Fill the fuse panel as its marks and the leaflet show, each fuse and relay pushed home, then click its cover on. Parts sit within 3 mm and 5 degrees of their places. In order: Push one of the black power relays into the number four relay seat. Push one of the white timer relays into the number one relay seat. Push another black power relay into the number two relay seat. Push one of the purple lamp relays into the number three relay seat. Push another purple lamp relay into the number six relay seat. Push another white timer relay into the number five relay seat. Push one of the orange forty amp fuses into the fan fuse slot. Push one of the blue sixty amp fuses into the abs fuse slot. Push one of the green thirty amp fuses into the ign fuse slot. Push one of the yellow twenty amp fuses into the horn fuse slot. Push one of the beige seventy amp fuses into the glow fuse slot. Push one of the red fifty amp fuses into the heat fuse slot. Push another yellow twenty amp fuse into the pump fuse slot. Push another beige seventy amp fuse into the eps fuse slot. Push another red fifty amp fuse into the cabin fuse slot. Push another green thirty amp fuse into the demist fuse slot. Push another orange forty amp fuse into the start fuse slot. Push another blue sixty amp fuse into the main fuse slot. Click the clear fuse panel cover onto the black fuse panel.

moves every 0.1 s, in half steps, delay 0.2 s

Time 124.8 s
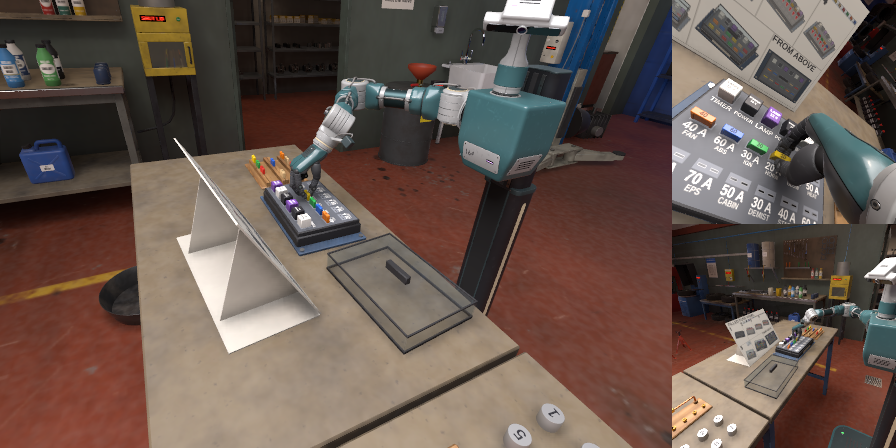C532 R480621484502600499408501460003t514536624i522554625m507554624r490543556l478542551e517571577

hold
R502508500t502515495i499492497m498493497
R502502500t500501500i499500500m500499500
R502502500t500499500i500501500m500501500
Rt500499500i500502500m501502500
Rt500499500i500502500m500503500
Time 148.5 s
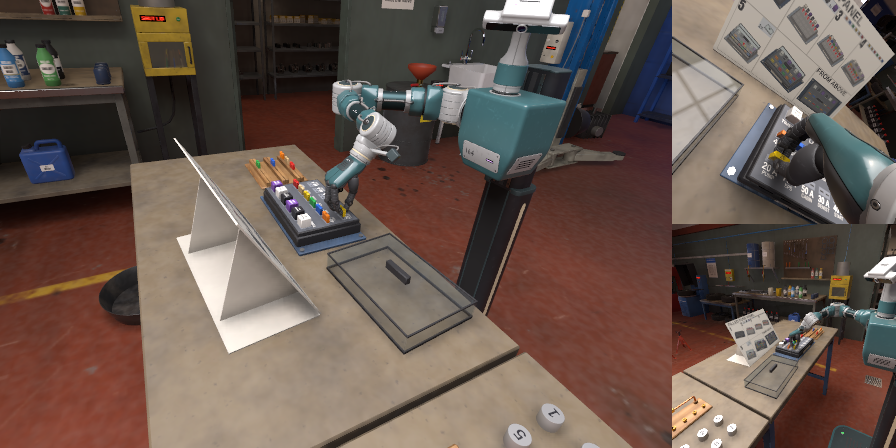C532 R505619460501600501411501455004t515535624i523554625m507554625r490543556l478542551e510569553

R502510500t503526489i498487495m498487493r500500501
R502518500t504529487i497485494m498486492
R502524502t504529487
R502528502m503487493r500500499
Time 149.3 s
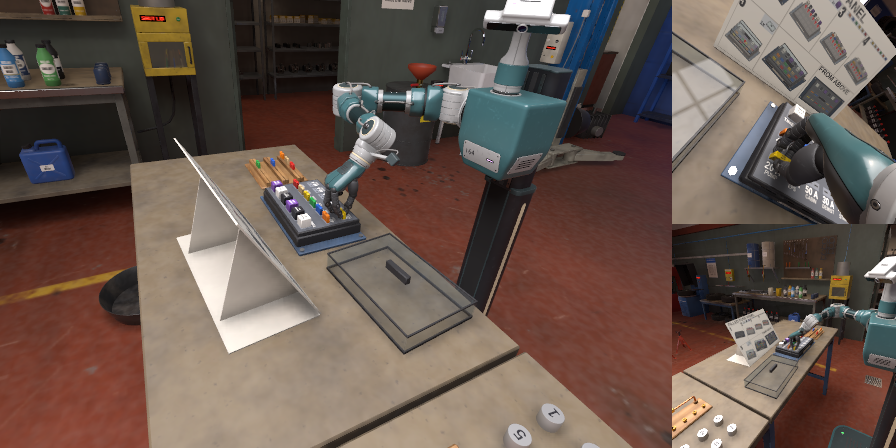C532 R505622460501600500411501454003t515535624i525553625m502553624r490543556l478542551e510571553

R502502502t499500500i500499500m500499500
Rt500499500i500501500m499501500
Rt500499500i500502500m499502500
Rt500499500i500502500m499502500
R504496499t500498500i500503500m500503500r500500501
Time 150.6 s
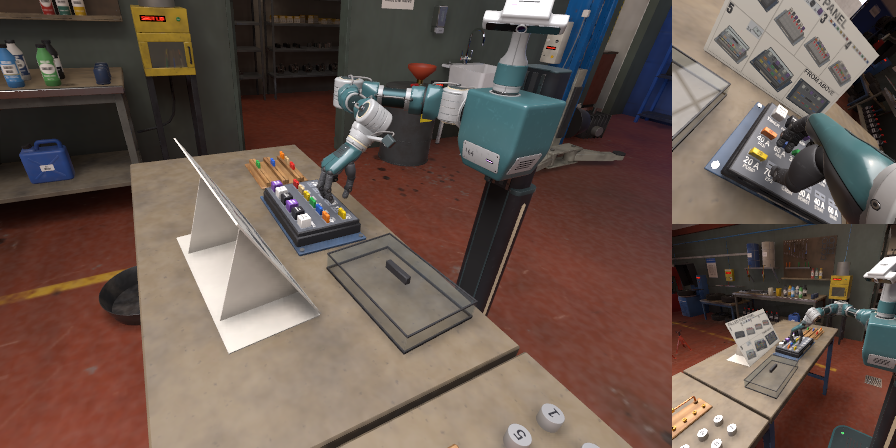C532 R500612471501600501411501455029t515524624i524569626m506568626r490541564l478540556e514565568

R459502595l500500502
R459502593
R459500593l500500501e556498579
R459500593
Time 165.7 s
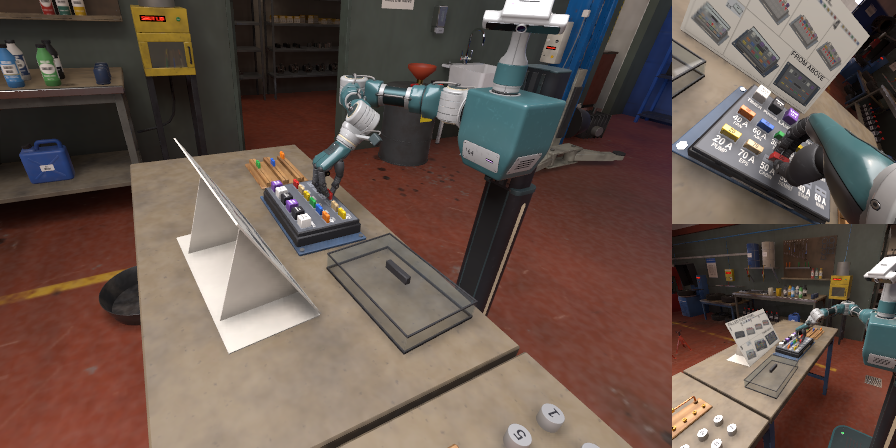C532 R496617480500600499411500455004t515534624i523553625m506554626r490542556l478542551e516568575

R500500500496502499500
R500500500492502497500
R500500498491502495500t501514496r499501500
R500500500492504497500
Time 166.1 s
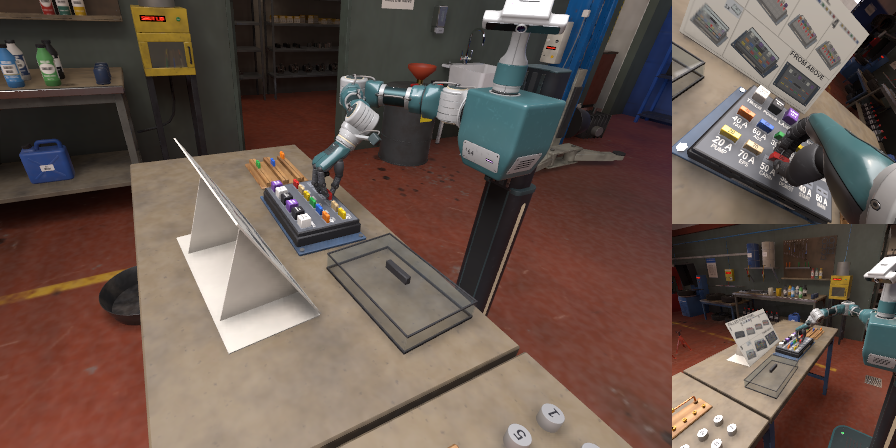C532 R495617480501600496410499456004t515534624i523553625m506554626r490542556l478542551e517568577

R500502500493502497500
R502504500
R502506500
R504508497
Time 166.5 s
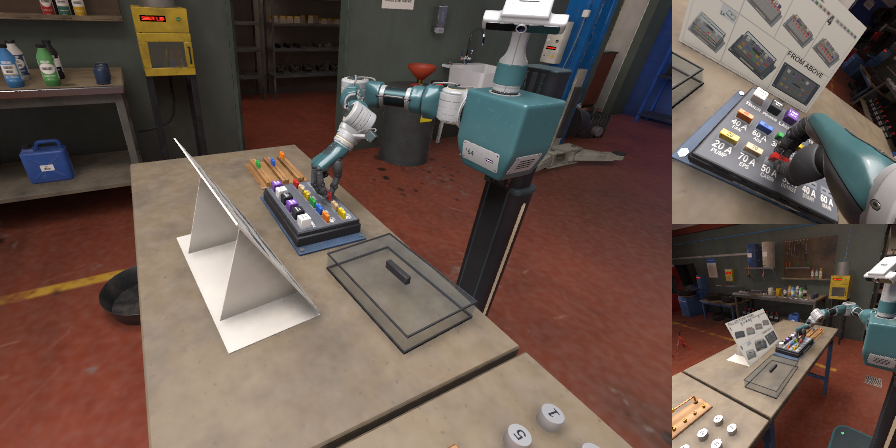C532 R495618480504600492410500457004t514534624i523553625m506554626r489543556l478542551e518569578

R502508498
R502506500
hold
R504504499
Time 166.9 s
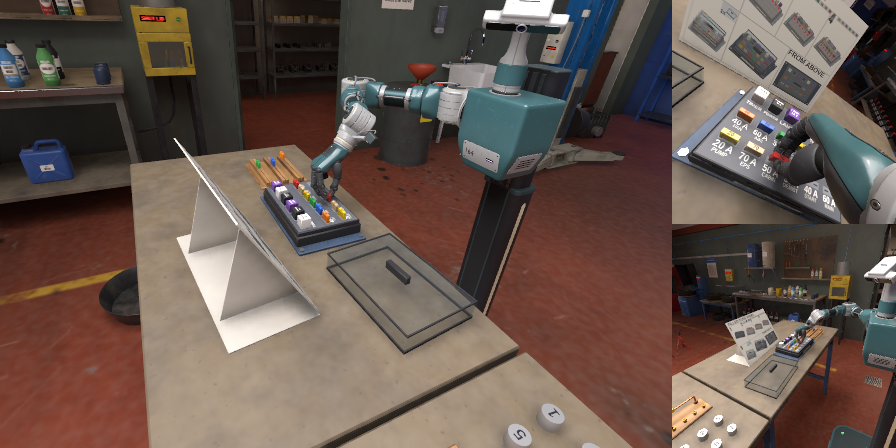C532 R495619480503600491410499457004t514535624i523553626m506554626r489543556l478542551e518570578

hold
R502506500t501517494i498489495m500493496
R502512500t503526489i497485493m500489494l501500501
R504518499t503529487i496483492m499488493
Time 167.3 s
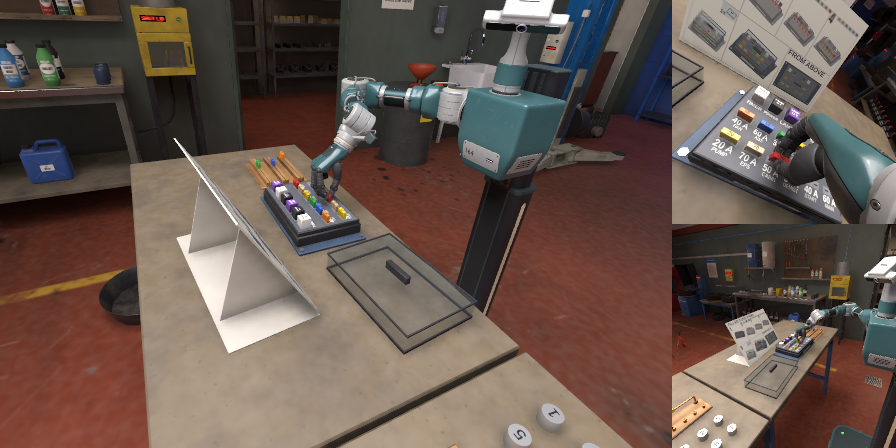C532 R495619480503600491410499457004t514535624i523553625m506554625r489543556l478542551e518570578

R504524499
R504528499t503529487i494484492
Rt503530487i492486493m501489495
R502518500
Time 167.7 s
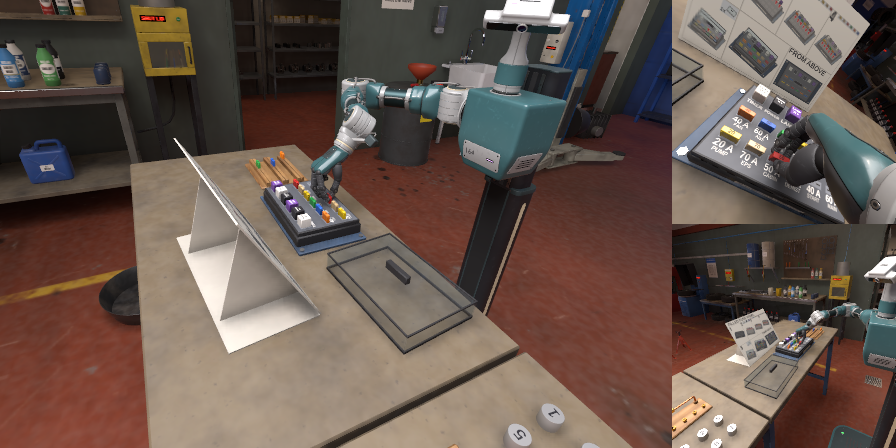C532 R495621480503600491410499457003t515534624i528551625m504552624r489543556l478542551e518571578

hold
R502514500i499483492m498490495l500500499
hold
hold
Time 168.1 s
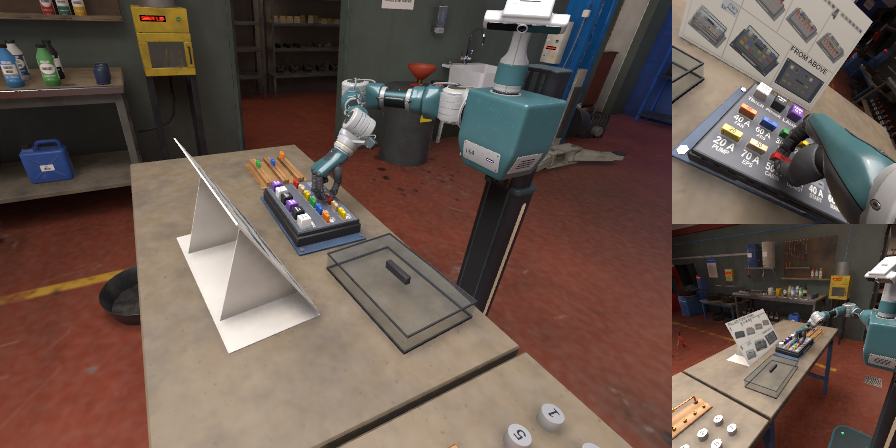C532 R495622480503600491410499457003t514535624i520552625m507553625r489543556l478542551e518572578

R502508500t502523491i498488494m499492496
R502502498t500508498i498496499m500497499
Rt499500500i499501500m501500500
R502502500t500499500i499501500m501501500
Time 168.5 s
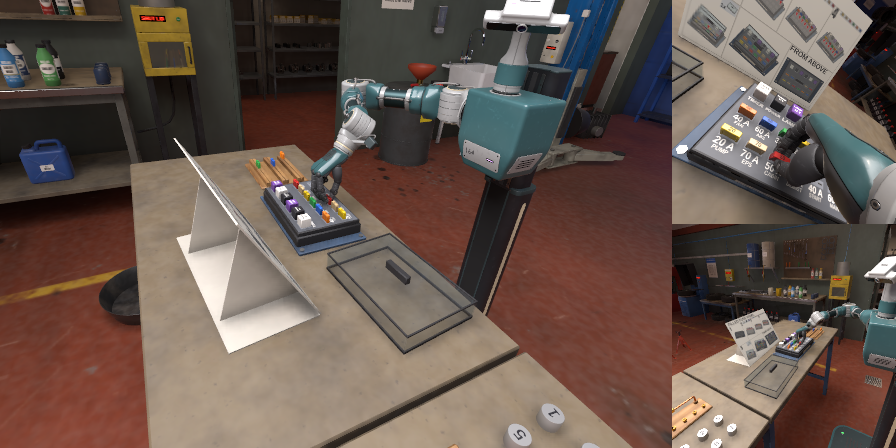C532 R495622480503600491410499457004t514534624i523552625m506553625r489543556l478542550e518571578

R504502499t500499500i500502500m500502500
R504498499t500499499i500503500m500503500
R504484499t500496499i500508500m500508500r500499501l500500501
R500466502t501490500i500513500m500513500r500500503l500499503
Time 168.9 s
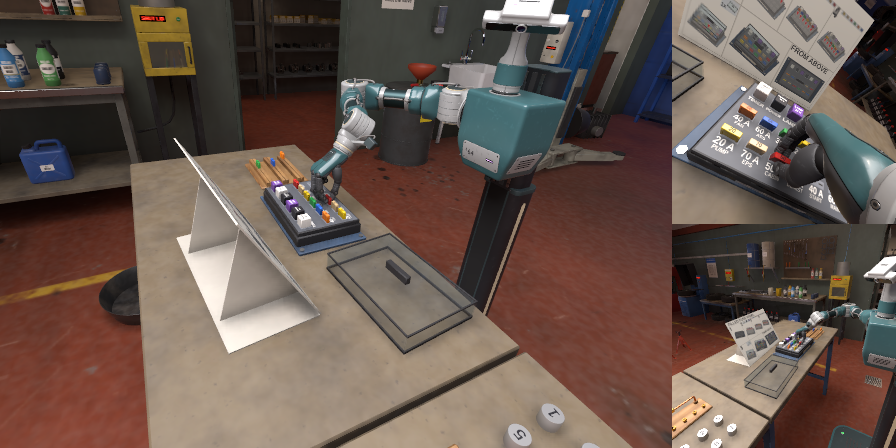C532 R495622480504600492410500457010t514531624i522555625m507556625r489543556l478542551e518572578

R486454516t501492500i501511500r500498506l501498506
R471454537t501497500i501507500r500499503l501499504
R454468559502500502500t500501500m500503500r501497504e525484549
R440488573r501498504l500500502e532492556
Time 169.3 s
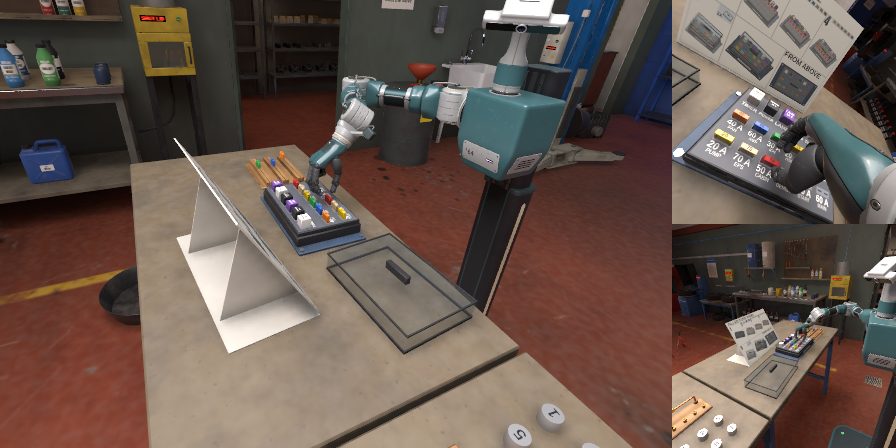C532 R492613484503600492410499457029t515523624i523567625m507568625r490541561l478540556e519568582

R433498580502500502500i501501500r500499504e534500554
R433502580504500501500e533502548
R433502580l500500502e530502540
R433502580502498502500e527502536
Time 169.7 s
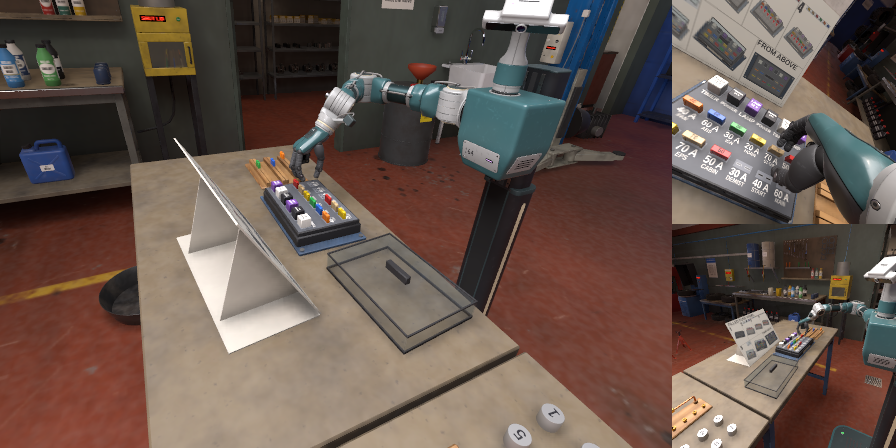C532 R478612501503600494410500457030t515524624i524569625m507569625r490540565l478540557e527567593

R433500580502498502500e522502529
R433500580503500504500r500500501l501499501e517500522
R433500580503500504500e514500516
R433502582504500501500e510502513
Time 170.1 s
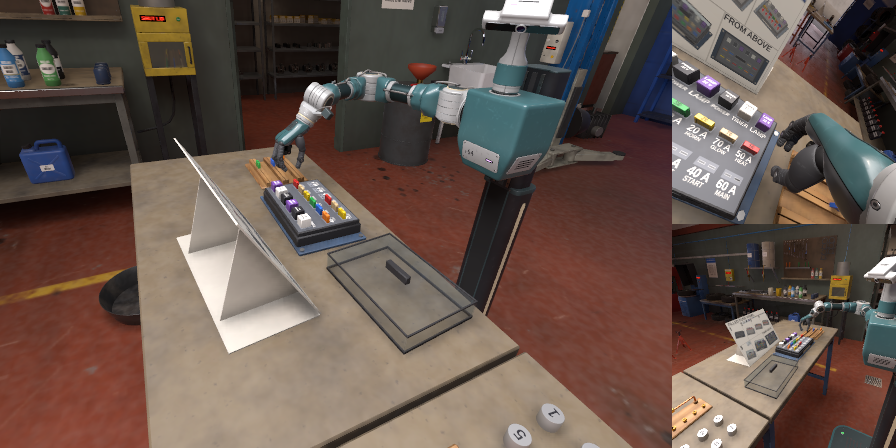C532 R462613519502600496410500456030t515524624i524569625m507569625r490540566l478540559e532568599

R433502582504500501500e503502504
R433500580
R433500580503498504500
R435506578505498503500
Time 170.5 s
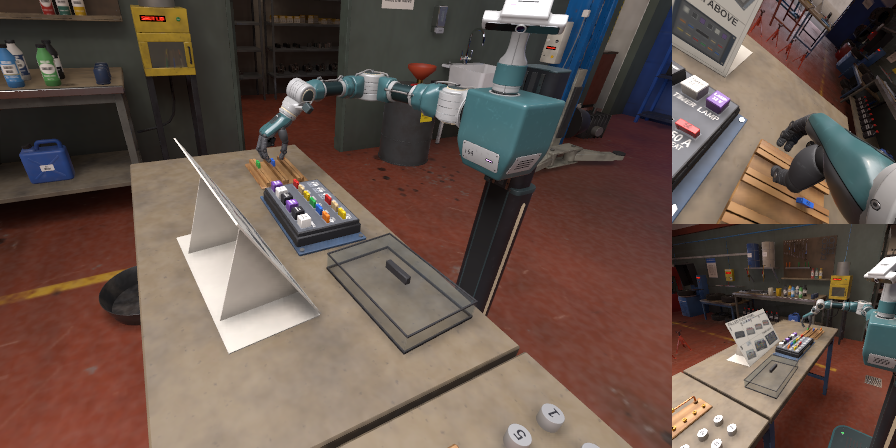C532 R447613537501600498410500456030t515524624i524569625m507569625r490540566l479539560e533568601

R443514569
R454522557502500502500
R473530536
R490530516
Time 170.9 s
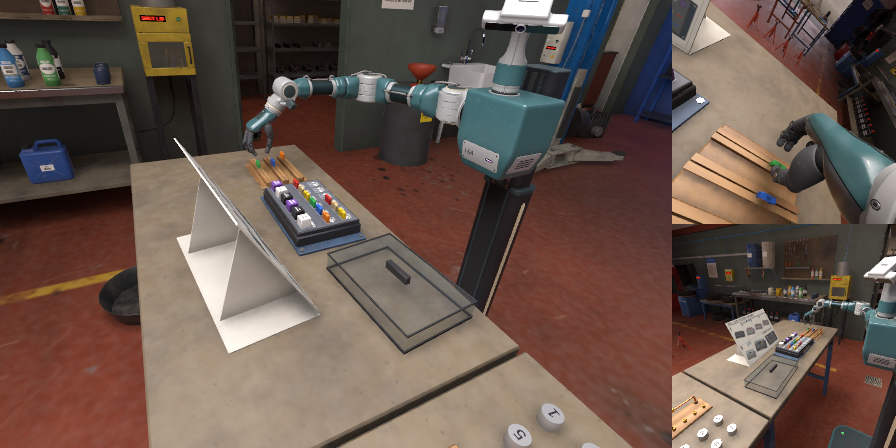C532 R434617553501600500411500455030t515524624i524569625m507569625r490540566l479539560e531569598

R500518502
hold
hold
hold
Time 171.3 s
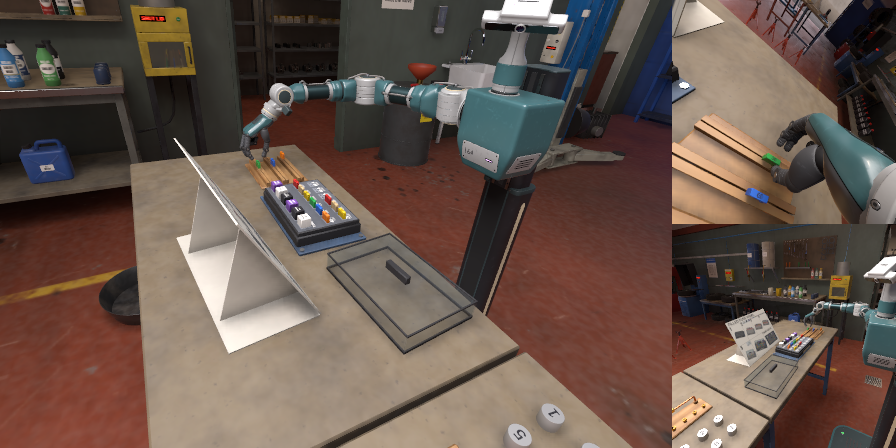C532 R432621555500600500411500455030t515524624i524569625m507569625r490540566l479539560e530571597

R504512499t500502500i500498500m499497500
R504526499t500504500i500496500m499495500
R504530499500502500500m500495500e495500497
R504524497t500503500i500496500m500495500e497502496
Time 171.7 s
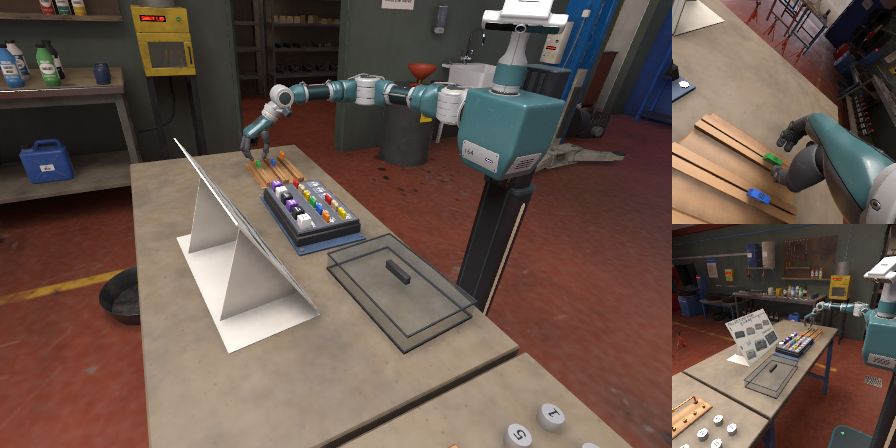C532 R432624555500600500411500455026t515526624i524567625m506567625r490540566l479539560e530571597

R504510497t500503500i500496500m500495500e500504498
R504504499t500503500i500496500m500495500
Rt500503500i500496500m500495500
Rt500503500i500496500m500495500
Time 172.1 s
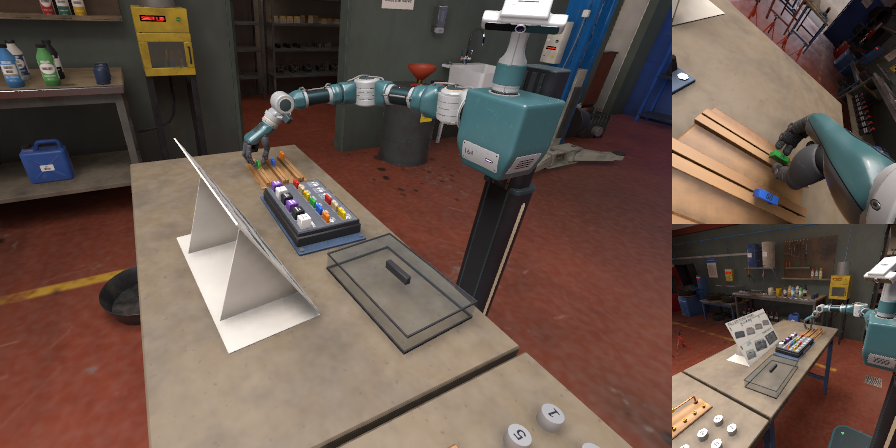C532 R432627555500600500410500456016t515530624i524562625m506560625r490540566l479539560e530571597

Rt500503500i500496500m500495500
Rt500504500i500496500m500495500
Rt500504500i500496500m500499500
R504496499t500499500i500495500
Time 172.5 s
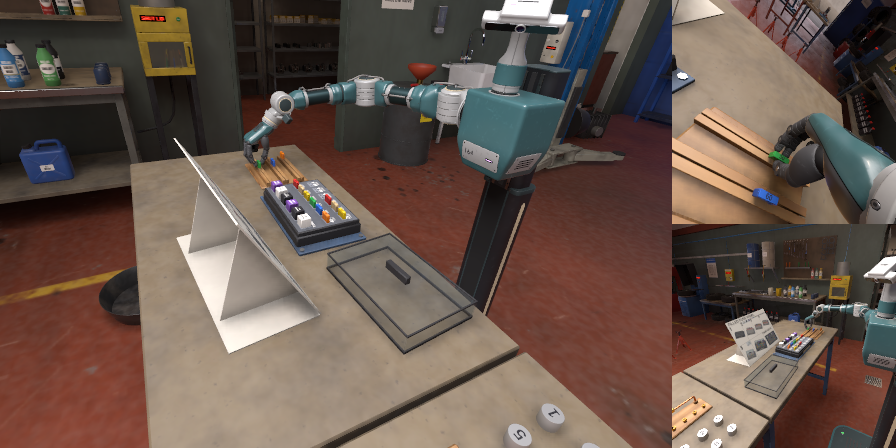C532 R432627555500600500410500456008t515533624i524557625m506555626r490540566l479539560e530571597

R504484499i500495500m500500499
R504466497t500505498i499499499m500496498r500501499
R507442493t501512497i498498498m500494498r500501498l500500498
R514426486t502517495i498496498m499492497r500500497l501500497
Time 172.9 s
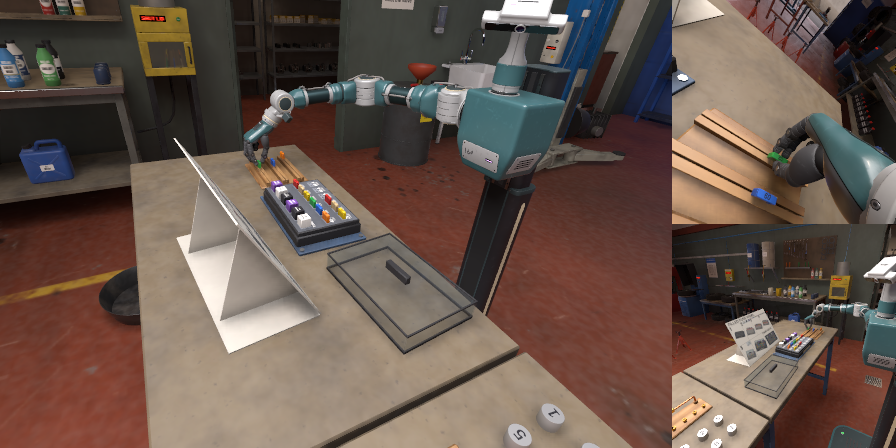C532 R432624555500600500410500456007t515532624i524554626m506555625r490540566l479539560e530571597

R532428467i499494498r500500497
R551440444t501513496i499493497m499492496r500500497l501501497
R565462430r500500497
R572484423r500500497l500500498
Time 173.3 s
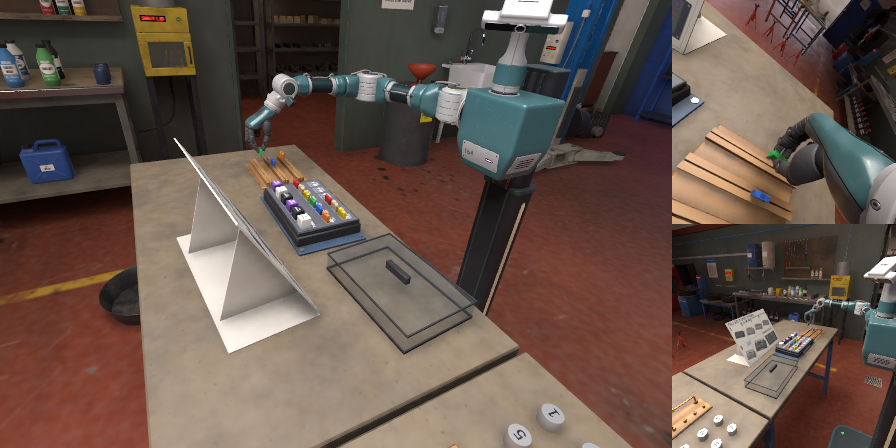C532 R438610548500600500410500456004t515536624i524555625m506554626r490540563l479539556e532568600

R575496420r500500497l500500498e507494507
R575498420500498500500e504494499
R575498420r500501497l500501498e495496495
R575500418e490498489
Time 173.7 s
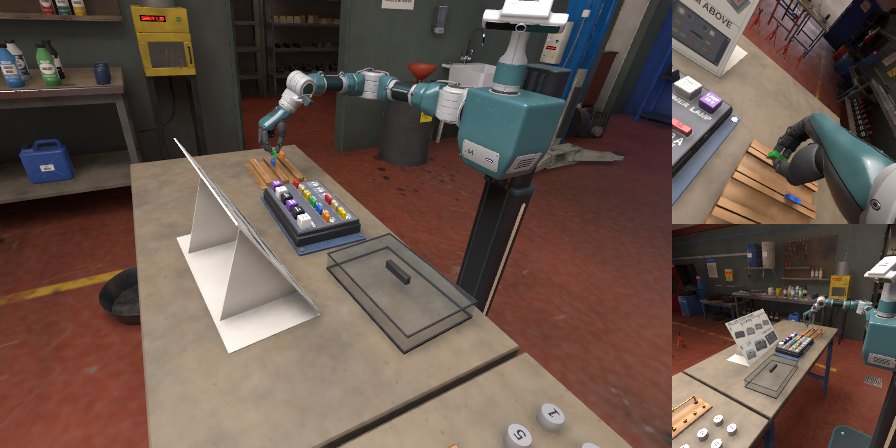C532 R454608531499600500410499456004t515535624i524555625m506554626r490540559l479540554e534566601

R575500418
R575500420r500501499l500501499
R573500421
R573498421
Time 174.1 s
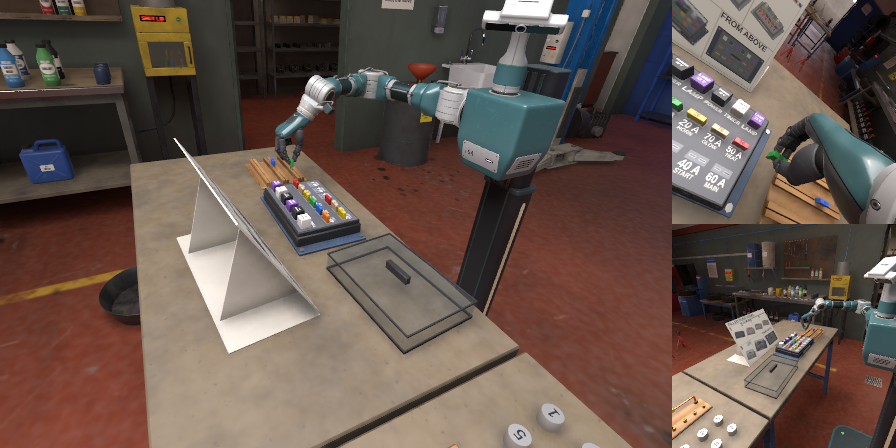C532 R469608514499600500411499455004t515535624i524555625m506554626r490541557l478541552e531566598

R575500420r499501499
R574504423e467496454
R561518435e472496462
R547530451
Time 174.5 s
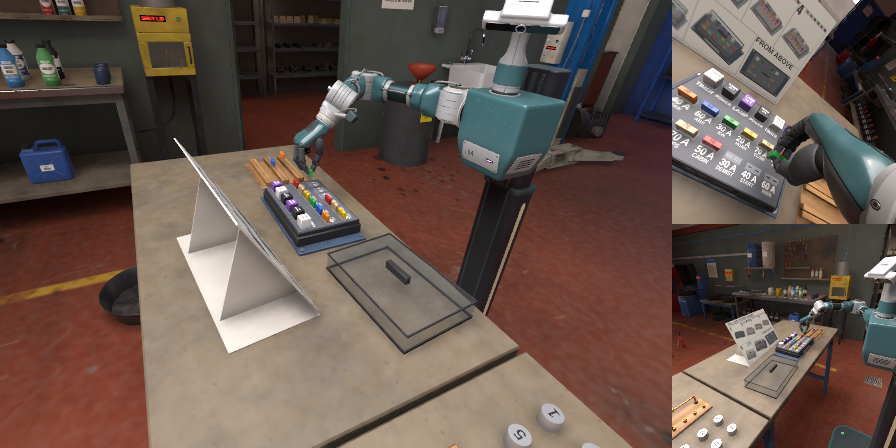C532 R485609497499600500411499455004t515535624i524555625m506554626r490542556l478541551e524566589

R527536474
R511534490
R504522499
hold
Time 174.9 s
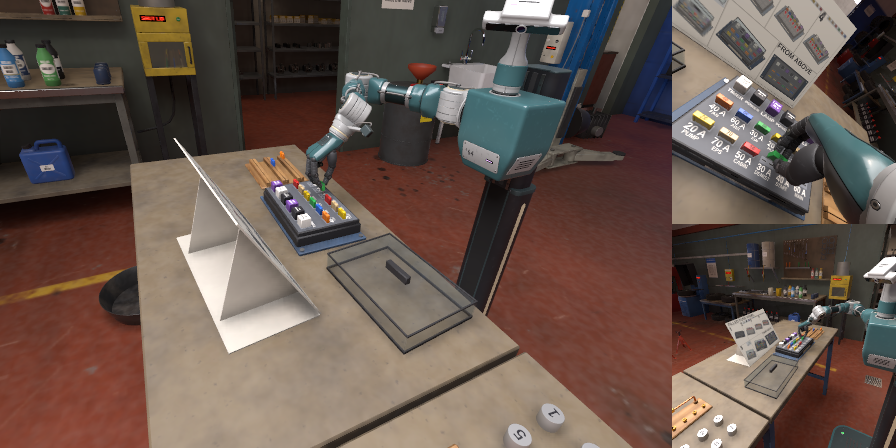C532 R491616490499600500410500455004t515535624i524555625m506554626r490542556l478542551e521567584

hold
hold
R502500498502496500500
R502500498504494501500
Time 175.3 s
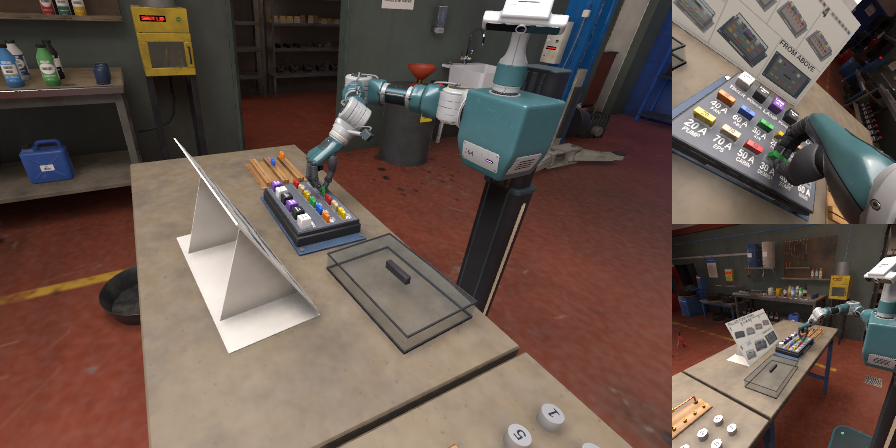C532 R491617490499600500411500455004t515535624i524555625m506554626r490542556l478542551e521568584

R502500498506492501500
R502500498508492501500
R500502498508492501500
R500502498506494501500
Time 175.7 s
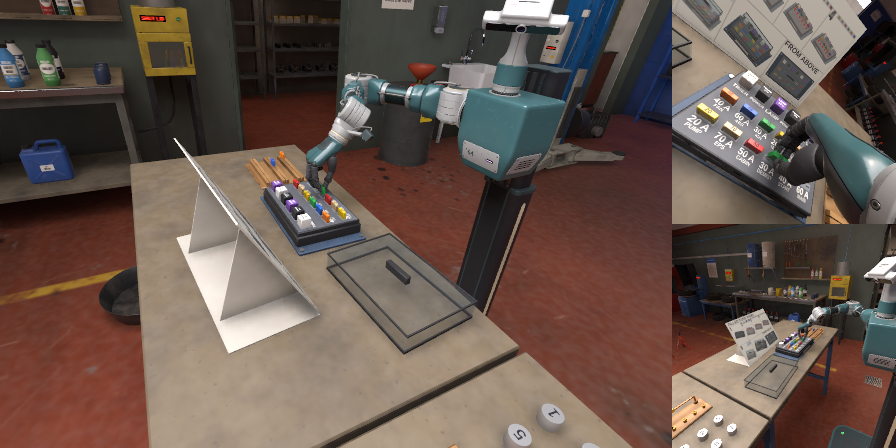C532 R491617490499600504413501450004t515535624i524555625m506554626r490542556l478542551e520567583

R502502498t500513496m500491495l500500499
R504504499
R504508499500500502500
R502510500
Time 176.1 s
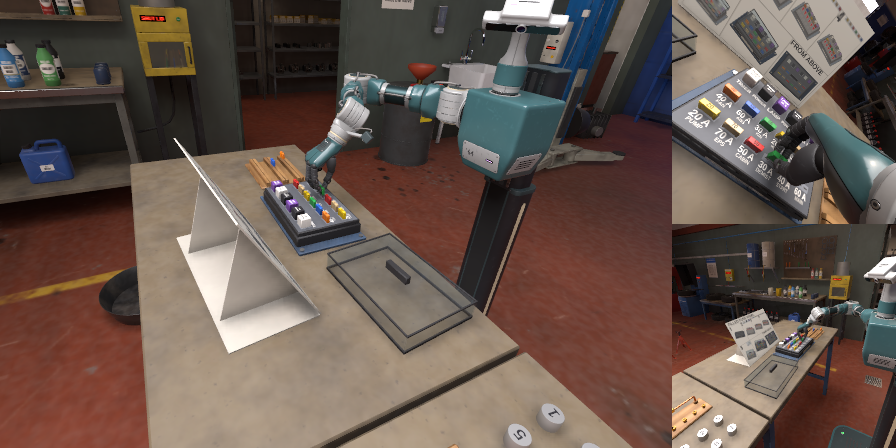C532 R490618490499600507414502448004t515535624i524555625m507554625r490542556l478542551e520567582

R502510500
hold
hold
hold
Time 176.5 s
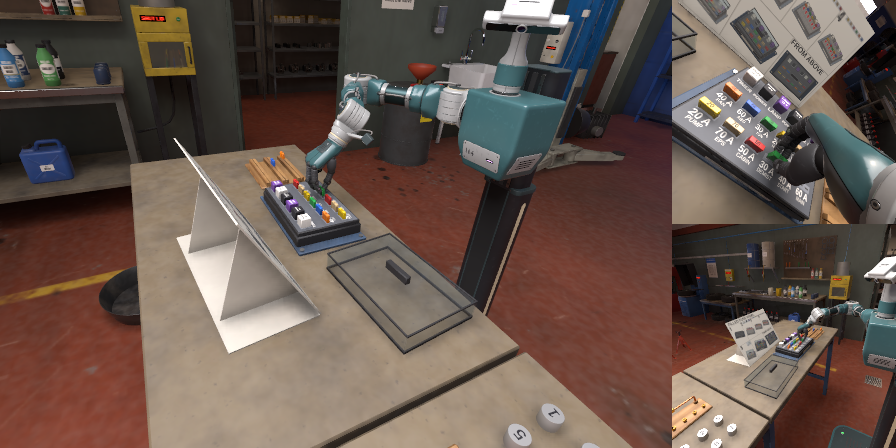C532 R490619490498600507414502448004t515535624i524555625m507553625r490542556l478542551e520568582

R502512500t501521492i498491497m498489494l501500501
R502518500t502529488i497487495m498485492
R504526499t502529487r500501500
R502532502
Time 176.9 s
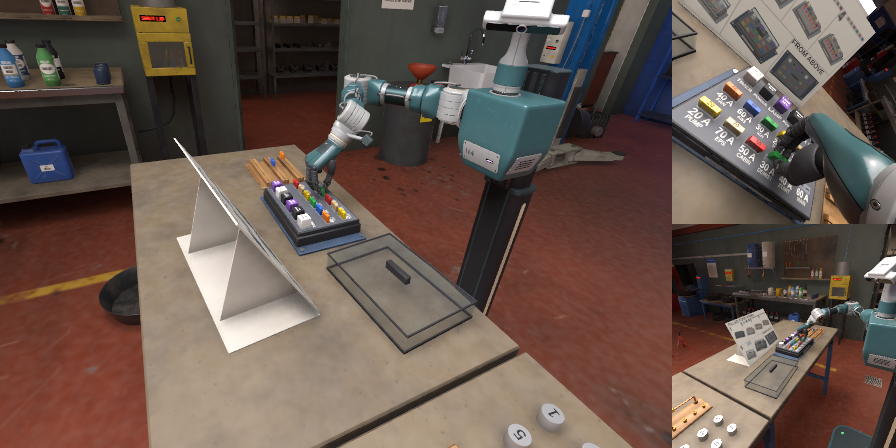C532 R490619489497600507414501448003t514535624i523554625m505552624r490542556l478542551e520568582

Rt505530486i497487494m500487493
R500524502
hold
hold
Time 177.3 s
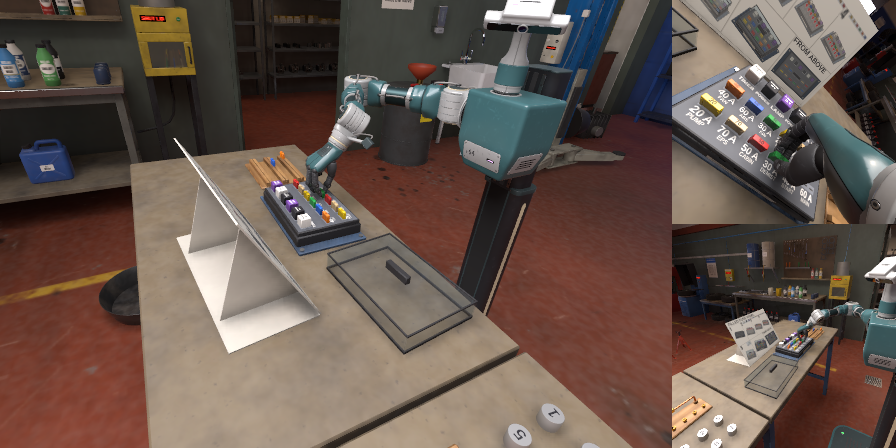C532 R490621490497600507414501448003t515535624i523553624m507552624r490543556l478542551e520569582

hold
R502510500t501516495i499494498m498494497
R502502500t499500500i500500501m500499500
Rt500499500i500501500m500501500
Rt500499500i500501500m501501500
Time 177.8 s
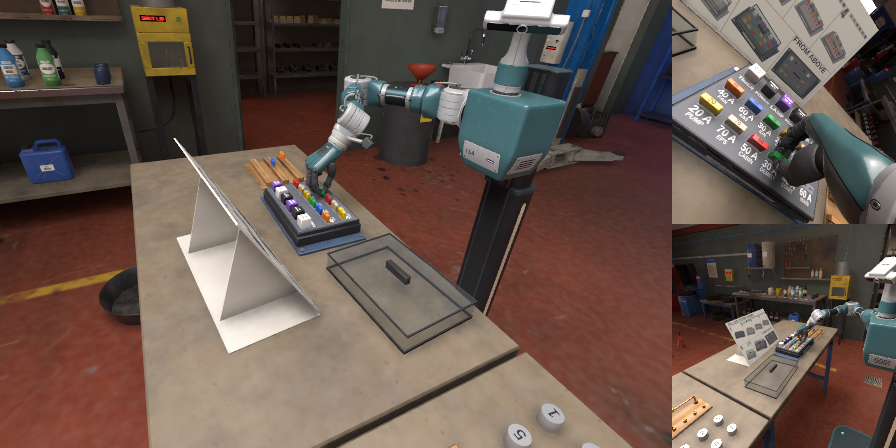C532 R490621490498600507414502448005t515534624i523554625m507552624r490543556l478542551e519569582

Rt500499499i500502499m500502499
R504496499i500503500m500503500
R504482499t500493499i500510500m501512500r500498503l500499502
R501466504t500491500i501512501m499514501r500499503l501497503
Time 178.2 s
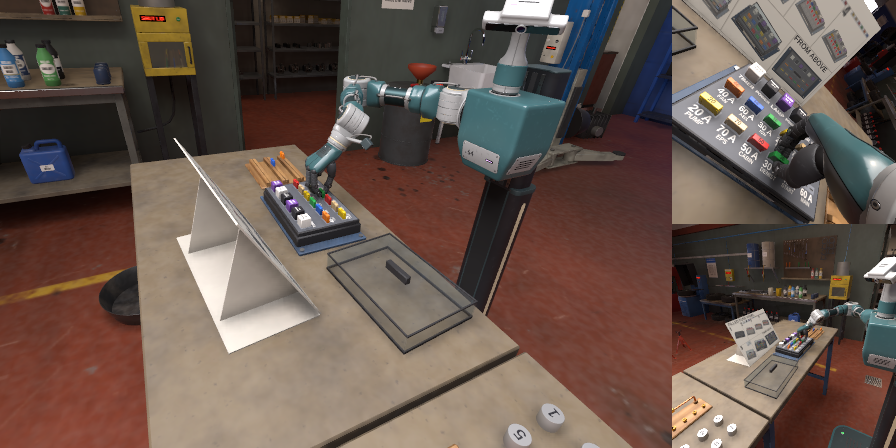C532 R490621490498600507414502448011t515531624i523557625m508556624r490543556l478542551e520569582

R491458523t500494501r500498506l500498505
R481458547t500499501i501505500r500499505
R470472573498502498500i500502500r500500504l500500502
R462488588r500500502l501500502e553496571
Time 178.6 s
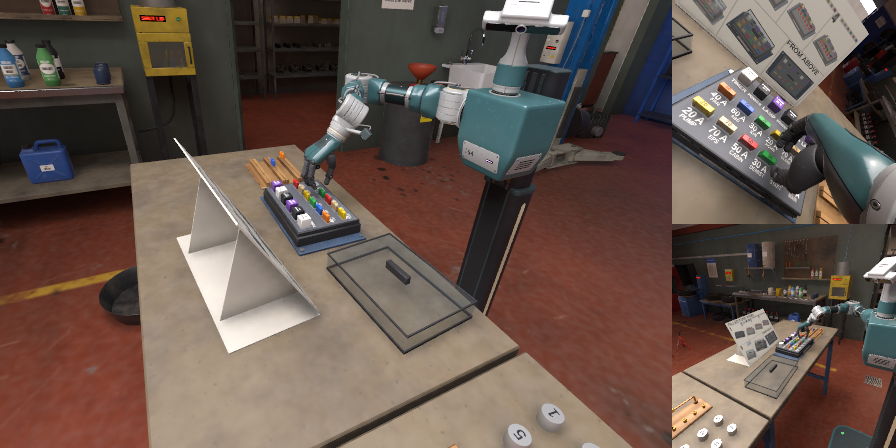C532 R488613495498600507415502448029t515523624i524568625m507568625r490541562l478539556e522567587

R459498597498504500500r500500502e556500569
R457500597498504500500l501500502e558502562
R457502597498502498500r500500502
R457502597498502500500l500500501
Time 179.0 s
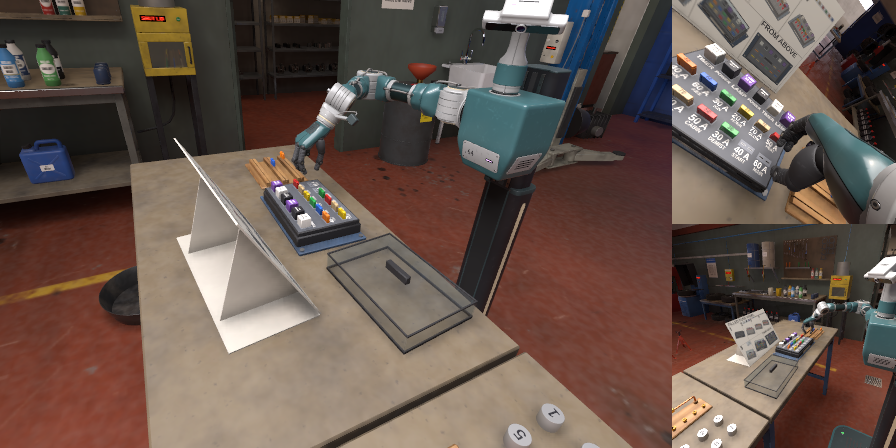C532 R479612516499600505413501450029t515525624i524569625m507569625r490541565l479539558e534567602

R457502597498502500500
R457502597498504500500
R457500597498504500500
R460500599498502500500
